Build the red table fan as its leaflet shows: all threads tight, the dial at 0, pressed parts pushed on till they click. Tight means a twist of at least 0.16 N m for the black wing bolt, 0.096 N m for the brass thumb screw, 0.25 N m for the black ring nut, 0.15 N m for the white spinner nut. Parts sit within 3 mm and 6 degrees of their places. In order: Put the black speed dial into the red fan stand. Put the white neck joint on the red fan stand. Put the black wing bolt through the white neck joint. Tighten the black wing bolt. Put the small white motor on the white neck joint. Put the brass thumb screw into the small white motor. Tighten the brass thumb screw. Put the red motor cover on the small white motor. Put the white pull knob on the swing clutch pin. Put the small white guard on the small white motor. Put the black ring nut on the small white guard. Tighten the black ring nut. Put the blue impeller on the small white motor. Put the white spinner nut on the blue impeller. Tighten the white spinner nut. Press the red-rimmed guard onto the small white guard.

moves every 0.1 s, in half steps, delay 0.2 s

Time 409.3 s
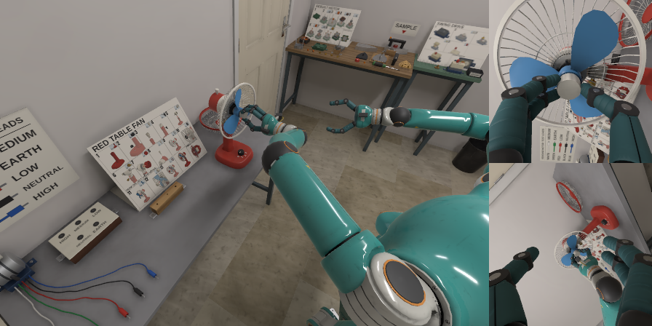C545 R596637449413528540493574433089t500446645i512553646m488553647e715613394 L506635444419500559492599489024t500521645i512479646m488479646e527601349

L500500500421498558500
L498500501452500536500
L500500500483500510500
hold
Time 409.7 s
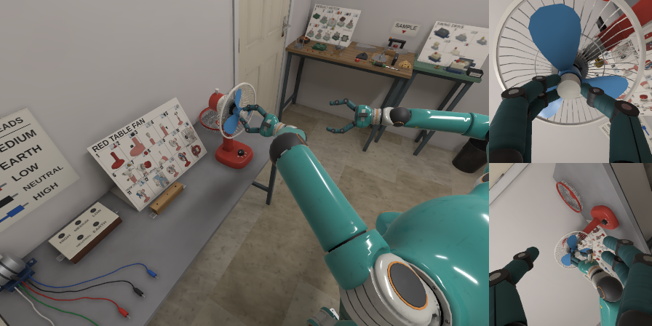C545 R597637449413528540493574433089t500446645i512553646m488553647e715613394 L506635444419499559458570443024t500520645i512479646m488479646e531596350

L498500501500500500500
L498502501494500505500
L500500500461500528500e515486504
L500500500427500553500
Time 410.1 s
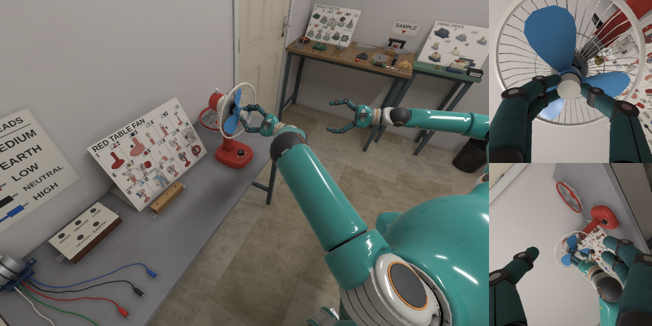C545 R597637449413528540493574433089t500446645i512553646m488553647e715612394 L506635443419499559454564438024t500520645i512479646m488479646e531596350

L498500501413500564500t500483493i500515495m500513495
L498500501410500566500t500482493i500516495m500515495e508490501
L498500501408498568500t500481492i500516494e502496499
L497500500410498566500e500496500
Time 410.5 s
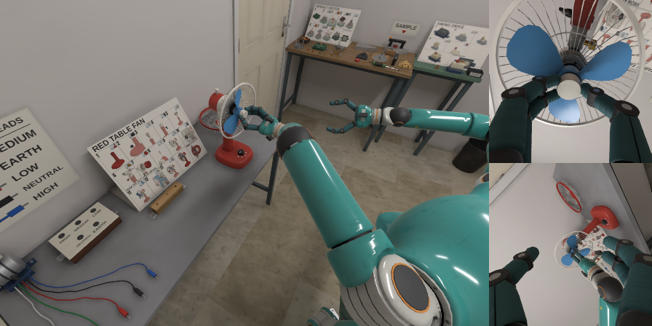C545 R597637449413528540493574433089t500446645i512553646m488553647e715612394 L506635443420498560441487420024t500521645i512479646m488480646e535592350

L498500501410498564500
L498498501412498562500e502492499
L498500501413500564500
L497500500413500564500e503494500
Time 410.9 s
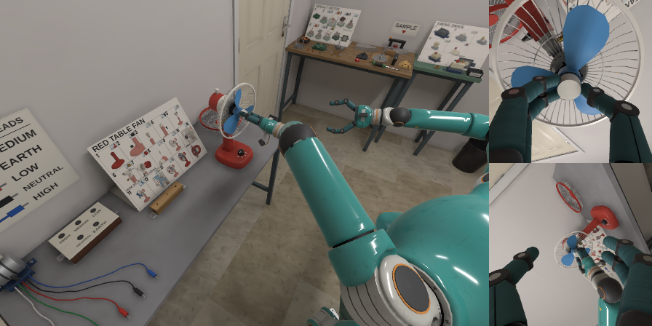C545 R597637449413528540493574433089t500446645i512553646m488553647e715612394 L506634444420499560461424448024t500521645i512479646m488480646e535591350

L498500501413500564500e497500500
L498500501413498564500
L498500501413498564500e507496502
L500502503413500564500e500500500
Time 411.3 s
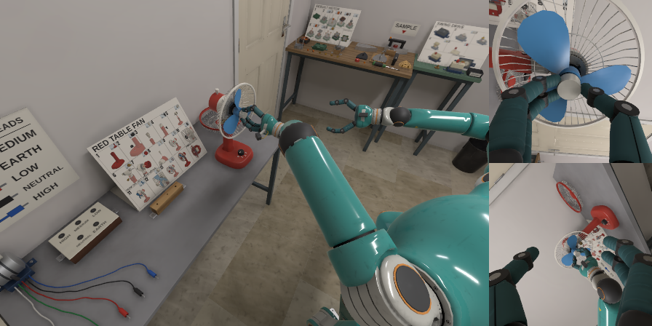C545 R596637449413528540493574433089t500446645i512553646m488553647e715612394 L506634444421500561506401509024t500521645i512479646m488480646e537589350

L498502501413500564500e500500500
L498500501413500564500e500500500
L500502500413498564500e500504500
L498502501413498564500e504504502
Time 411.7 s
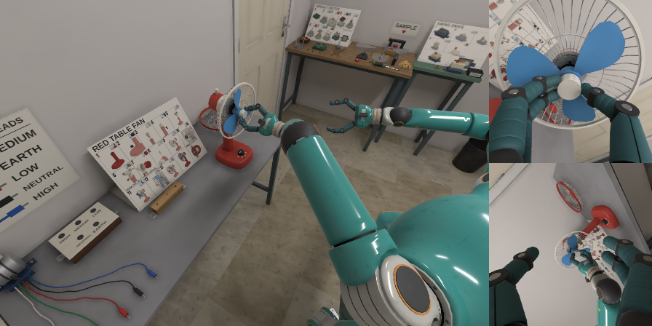C545 R596637449413528540493574433089t500446645i512553646m488553647e715612394 L506635444421502561551449569024t500521645i512479646m488480646e537589351

L498502501431500551500e500502500
L500500500465500526500
hold
hold
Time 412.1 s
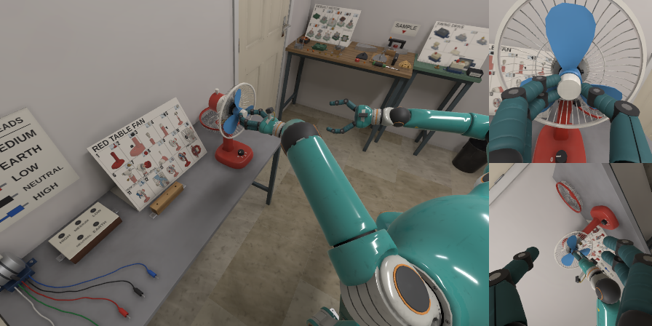C545 R596637449413528540493574433089t500446645i512553646m488553647e715612394 L506635444420502560560497580024t500521645i512479646m488480646e537590351

hold
L498500501501500502500t500489496i500509497m500508497e494506499
Lt500499500i500501500m500501500e489510498
L499500498500500503500t500501500i500499500m500499500
L500500500506500498500t500502500i500497500m500498500e490510497
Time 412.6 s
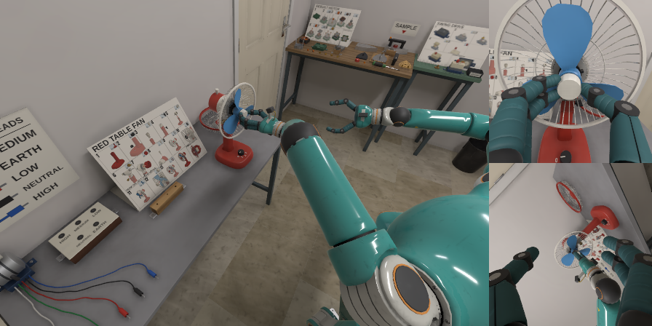C545 R596637449413528540493574433089t500446645i512553646m488553647e715613394 L506635444420501560560497580025t500521645i512479646m488480646e536591351

L500500500540500473500t500503500i500496500m500496500
L500498500576500444500t500505500i500495500m500494500
L500502500590500434500t500506500m500494500
L500500500592500432500t500504500i500497500m500496500
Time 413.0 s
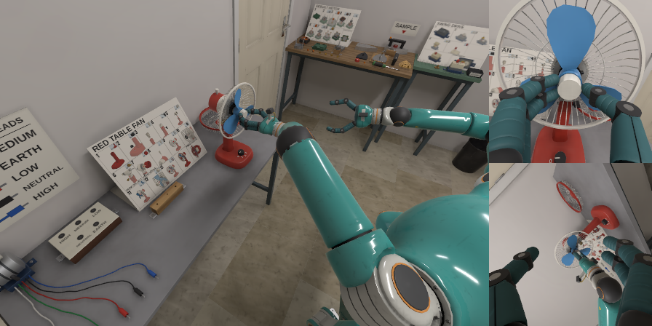C545 R596637449413528540493574433089t500446645i512553646m488553647e715612394 L506634444420500560557472577032t500525645i512475646m488476646e532594350

L500500500592500432500
L499498498595500433500e478526494
L500500500595502433500
L500502500593502434500
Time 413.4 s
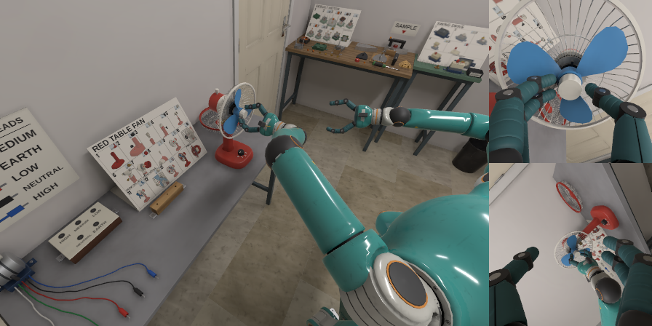C545 R596637449413528540493574433089t500446645i512553646m488553647e715612394 L506634444420500559517404524041t500529645i512472646m488471646e526600348

L499500498592500432500
L499502498592500432500
L499500498593500434500e487534492
L500502500593500434500
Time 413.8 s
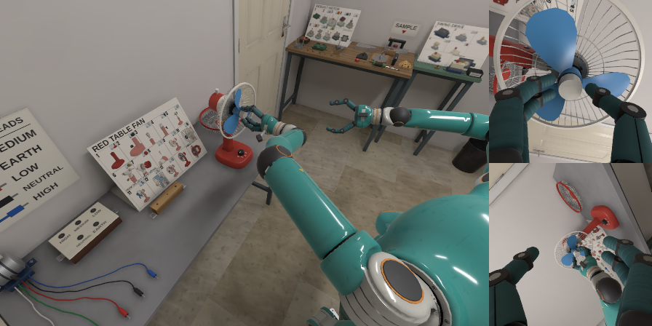C545 R596637449413528540493574433089t500446645i512553646m488553647e715612394 L506634444420501560473411464041t500529645i512472646m488471646e522609346

L502502499593502434500
L502502499592502432500
L500502500592500432500e497538492
L501502502593500434500
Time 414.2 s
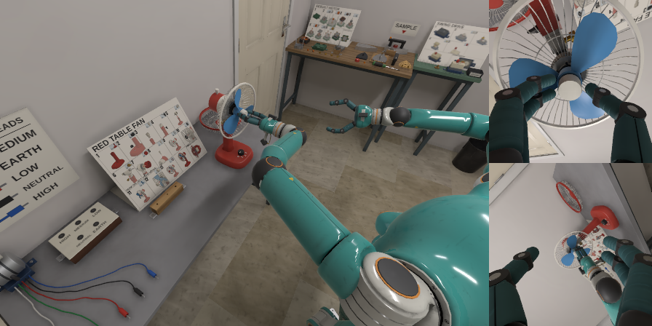C545 R596637449413528540493574433089t500446645i512553646m488553647e715612394 L506634444420500560442477422041t500529645i512472646m488471646e519618344

L501502502593500434500
L500502500593500434500e504540492
L500502500593500434500
L501502502593502434500
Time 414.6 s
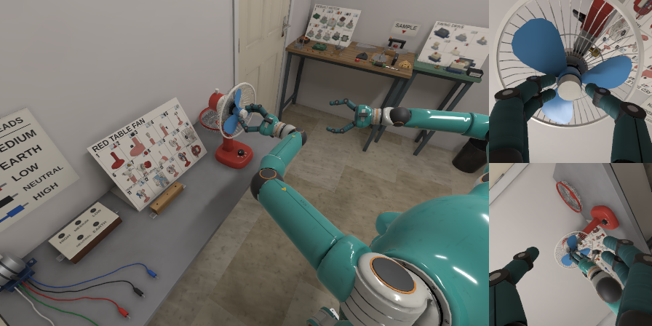C545 R596637449413528540493574433089t500446645i512553646m488553647e715612394 L506634444420501559457569441041t500529645i512472646m488471646e520626343

L501502502593500434500e511536492
L503500500595500433500t500496500i500504500m500503500
L501498502595500433500t500489500i500511500m500511500
L501502502585500437500t500495499i500504499m500504499
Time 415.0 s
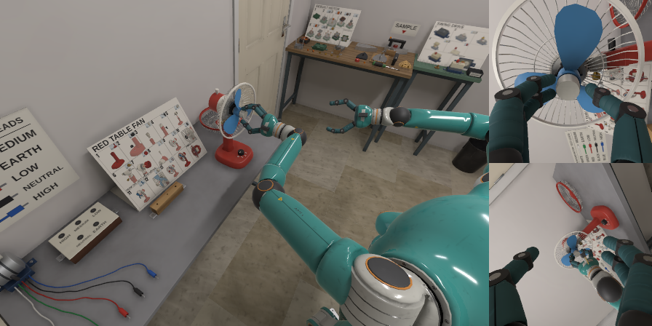C545 R596637449413528540493574433089t500446645i512553646m488553647e715612394 L506634444420500560504600505040t500529645i512472646m488472646e523635341

L500500500553500464500t500498500i500502500m500501500e508514497
L500502500519500489500t500497499i500502499m500502499
Lt500488497i500509498m500510498
L500500500492500506500t500484495i500513497m500513497
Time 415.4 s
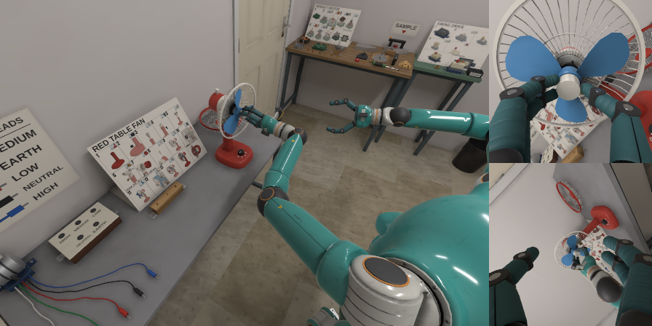C545 R596637449413528540493574433089t500446645i512553646m488553647e715612394 L506634445420500560533584544030t500523645i512477646m488476646e525639341

L502500499460500530500t500488496i500511497m500510498
L502500499426500554500t500487495i500512496m500510497
L499500498410500564500e481464504
L499498498407500566500t500486494i500512496m500511496
